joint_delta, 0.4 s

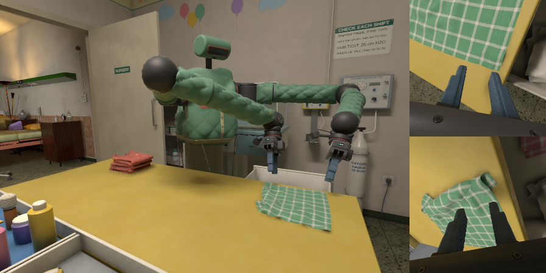R joints 96 9 -111 115 65 -91 -110, 622 121 882, 45 -24 -86, -52 72 -46, 32. L joints 88 62 -102 112 92 -48 -82, 751 262 882, 23 -45 -86, -72 51 -46, 32. Torso joints 651. Base. Camera 1330 -298 1143, -97 20 -16, 21 98 -2

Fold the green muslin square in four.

R501502500502500500499500 L501500501501500499501500 B500500500
